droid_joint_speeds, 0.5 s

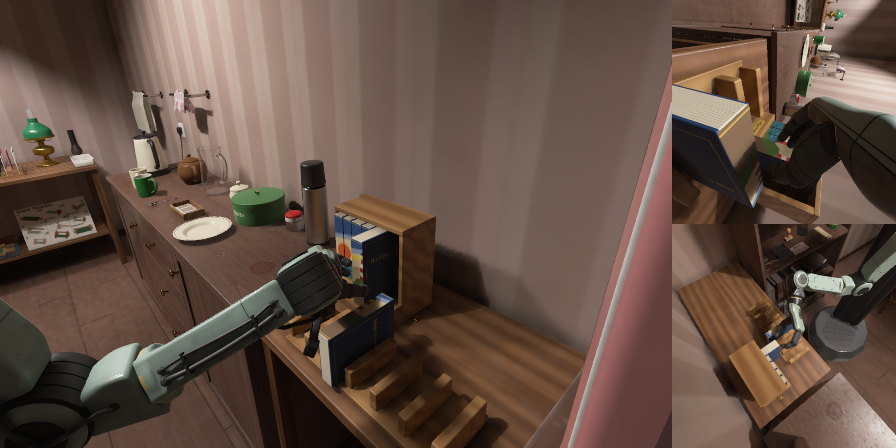R joints 48 15 98 56 -82 -130, 610 -306 119, 78 -33 -53, 37 93 -4, 41, tips 20 26 149, 28 86 150, 5 86 150, -16 87 146. Torso joints 630. Camera 52 -573 525, 81 42 -40, 44 -90 -6

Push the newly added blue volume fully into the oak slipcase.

[-0.02, 0.15, -0.23, 0.00, 0.06, -0.05, 0.64, 0.000, 0.000, 0.000, 0.000, 0.000, 0.000, 0.000, 0.000, 0.000, 0.000, 0.000, 0.000, 0.000]
